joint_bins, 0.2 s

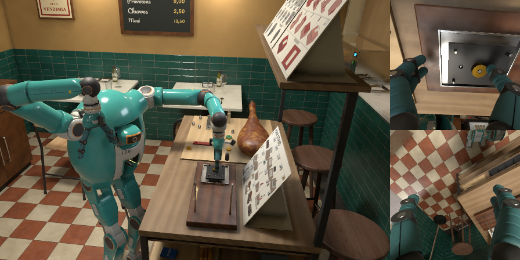R joints 15 130 23 113 137 -95 -53, 303 -320 1193, 0 0 -100, 0 100 0, 126, tips 0 -75 146, 12 74 147, -12 74 147. L joints 90 56 -71 86 -89 89 -10, 534 194 954, 1 0 -100, 50 -87 1, 106, tips 0 65 144, 12 -58 147, -12 -58 146. Torso joints 472. Base. Camera 1212 -988 1767, -51 75 -42, 82 57 1

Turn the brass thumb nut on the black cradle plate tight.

126 130 129 127 129 129 127 255 128 128 128 128 128 128 128 128 128 128 128 128 127 128 128 127 183 128 128 128 128 128 128 128 128 128 128 128 128 128
